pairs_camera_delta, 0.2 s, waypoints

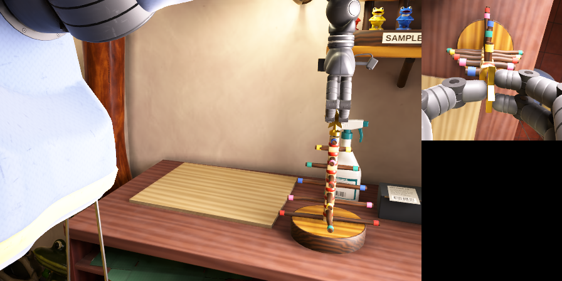R 309 -47 960, 0 98 20, -26 19 -95, 3, tips 0 -15 158, 15 11 160, -15 10 160. Base. Camera 524, 0 -96 -27

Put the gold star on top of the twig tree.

position x=+0 y=+0 z=+0 rotation rx=+0.1 ry=+0.0 rz=+0.0 grip=-1 thumb thumb_x=+0 thumb_y=-1 thumb_z=+0 index index_x=+0 index_y=+0 index_z=+0 middle middle_x=+0 middle_y=+1 middle_z=+0 | base forward=+0 left=+0 turn_left=+0.0
